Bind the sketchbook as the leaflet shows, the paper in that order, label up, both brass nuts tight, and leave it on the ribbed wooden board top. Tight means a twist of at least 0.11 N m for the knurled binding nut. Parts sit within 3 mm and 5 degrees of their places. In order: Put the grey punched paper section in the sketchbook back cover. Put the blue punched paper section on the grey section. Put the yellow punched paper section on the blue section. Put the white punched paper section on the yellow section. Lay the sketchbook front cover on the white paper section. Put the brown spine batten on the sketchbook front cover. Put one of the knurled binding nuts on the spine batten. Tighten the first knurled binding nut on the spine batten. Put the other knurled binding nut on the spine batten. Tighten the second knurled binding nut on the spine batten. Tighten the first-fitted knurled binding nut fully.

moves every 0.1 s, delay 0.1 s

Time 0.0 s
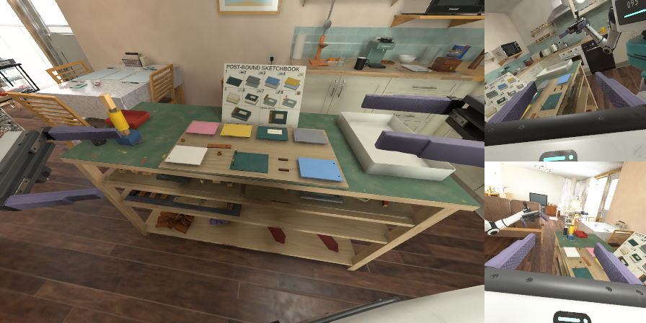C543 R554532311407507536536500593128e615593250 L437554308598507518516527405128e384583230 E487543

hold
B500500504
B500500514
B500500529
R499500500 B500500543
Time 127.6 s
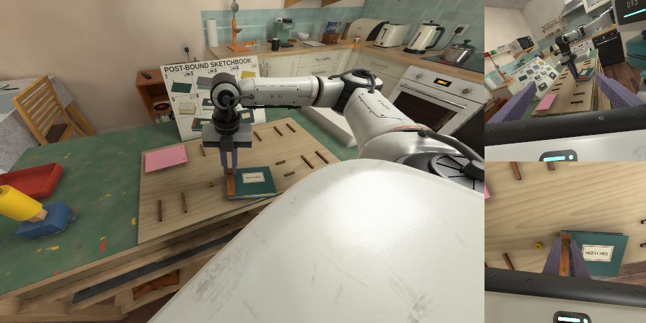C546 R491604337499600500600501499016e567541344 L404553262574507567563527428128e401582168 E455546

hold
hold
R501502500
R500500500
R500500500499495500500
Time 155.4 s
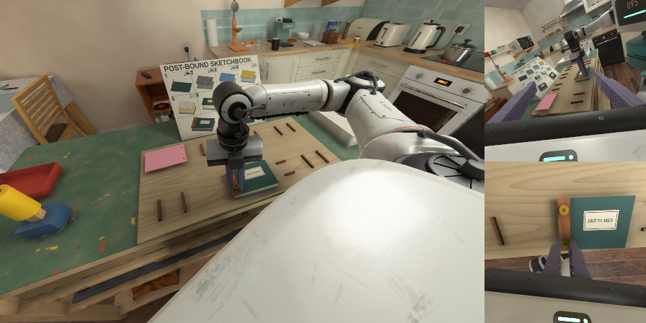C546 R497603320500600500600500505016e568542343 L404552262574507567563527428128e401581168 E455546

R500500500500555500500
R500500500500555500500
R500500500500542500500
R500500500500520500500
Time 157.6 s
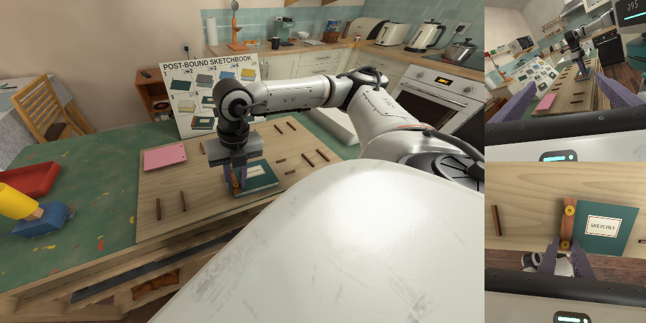C546 R497601320500600500591500540027e568539343 L404550262574507567563527428128e401581169 E455546

R500501500500445500500
R500500500500446500500
R500500500500446500500e501497500
R500500500500445500500
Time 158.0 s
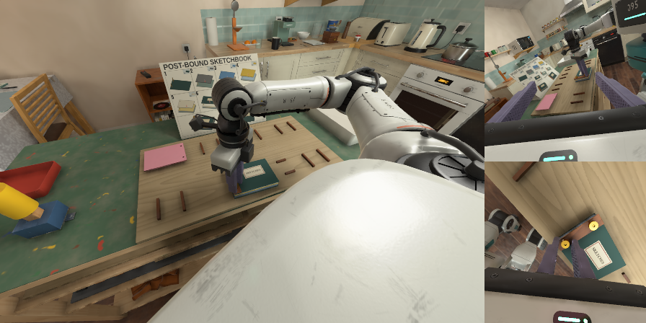C546 R497601320500600500531500595027e568540343 L404550262574507567563527428128e401581169 E455546

R501500500500445500500
R500500500500445500500
R500500500500446500500
R500500500500446500500
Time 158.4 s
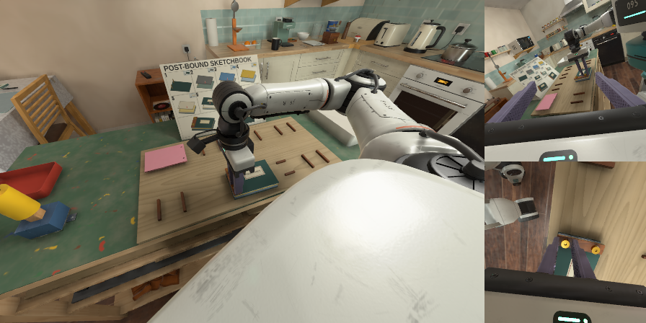C546 R497602320500600500450500587027e568541343 L404552262574507567563527428128e401581168 E455546

R500500500500445500500
R500500500500445500500e500498500
R500500500500445500500
R500500500500446500500
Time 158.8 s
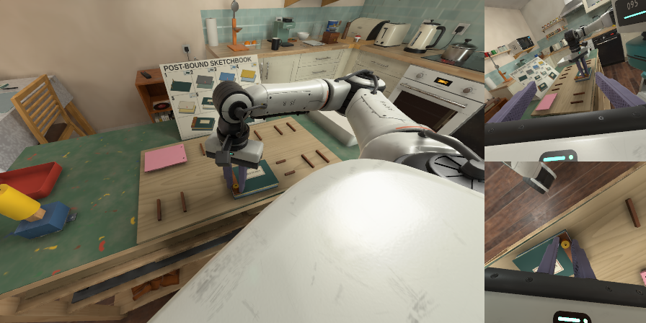C546 R497602320500600500402500522027e568541343 L404552262574507567563527428128e401581168 E455546

R500500500500446500500
R500500500500445500500
R500500500500445500500e499496500
R500500500500446500500
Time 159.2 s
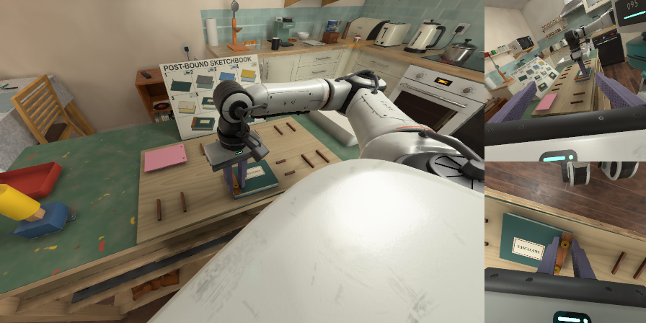C546 R497602320500600500418500442027e568541343 L404551262574507567563527428128e401581168 E455546

R500500500500446500500 L501501501
R500500500500445500500 L509505507499501500500
R500500500500449500473 L518511514498502500500
R500500500500469500500 L524515519497503501500
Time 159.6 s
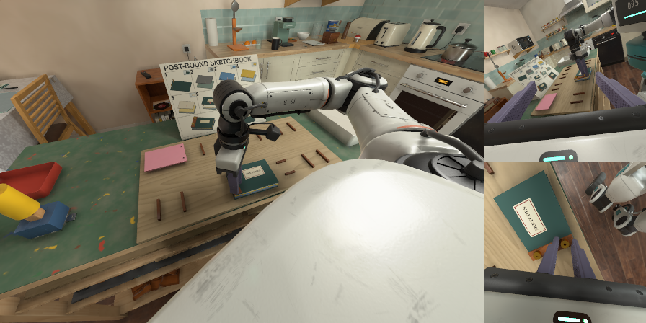C546 R497602320500600500488500401027e568541343 L406552263574507567563527427128e401582169 E455546

R500500500501493500500 L528518522496503501500
R500500500501521500500 L530518523496503501500
R500500500500544500500 L530519523496504501500
R500500500500553500500e499498500 L529518523496504501500
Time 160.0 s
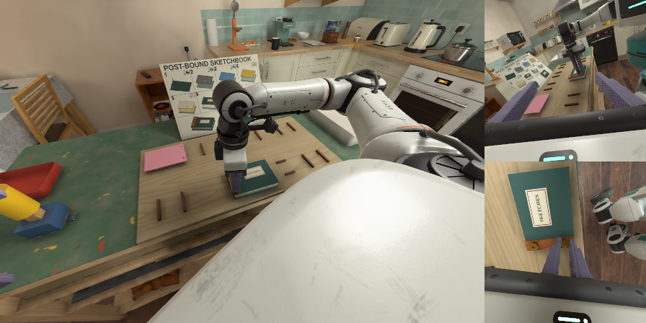C546 R497602320500600500501500400017e568541343 L418560273577512563559523423128e403585174 E455546

R500500500500554500500 L529518523496503501500
R500500500500555500500 L529519522496503501500
R500500500500555500500 L529519523496503501500
R500500500500555500500e500499500 L529519523496503501500
